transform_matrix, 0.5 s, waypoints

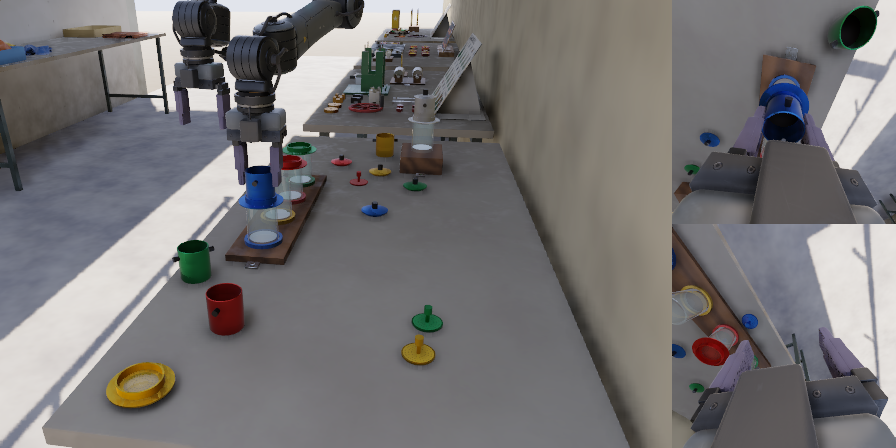R 463 6 187, 0 0 -100, 0 -100 0, 94. L 631 242 142, 0 0 -100, 25 -97 0, 52. Base. Camera 1436 741 469, -84 -36 -41, -40 92 0
right matrix: 1.000 0.000 0.000 0.463 0.000 -1.000 0.000 0.006 0.000 0.000 -1.000 0.187; gripper: 0.094
left matrix: 0.967 0.254 -0.003 0.631 0.254 -0.967 -0.003 0.242 -0.003 0.002 -1.000 0.142; gripper: 0.052
base: 0.000 0.000 0.000

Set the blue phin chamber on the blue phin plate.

right matrix: 1.000 0.000 0.000 0.463 0.000 -1.000 0.000 0.006 0.000 0.000 -1.000 0.186
left gripper: 0.067
